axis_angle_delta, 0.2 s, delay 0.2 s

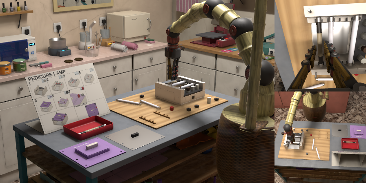R 713 -284 131, 1 0 -100, -99 14 -1, 23. Base. Camera -692 1731 844, 61 -73 -31, -77 -64 0

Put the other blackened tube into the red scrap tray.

position: 0.0 0.0 -1.0
base: 0.0 0.0 0.0
